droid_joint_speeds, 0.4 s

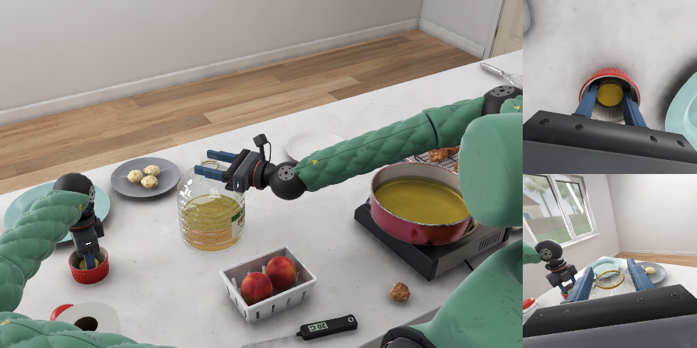R joints 87 35 -107 104 -33 -36 -61, 898 48 1135, 78 63 -1, 63 -78 1, 60. L joints 82 46 -95 80 -94 77 -58, 907 358 944, 1 0 -100, 100 -4 1, 43. Torso joints 778. Camera -175 519 1923, 71 -41 -58, -50 -87 1

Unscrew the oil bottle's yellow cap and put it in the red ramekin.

[0.01, 0.00, 0.00, 0.00, 0.01, 0.01, 0.00, 0.84, 0.00, 0.00, 0.00, 0.00, 0.00, 0.00, 0.00, 0.48, 0.000]
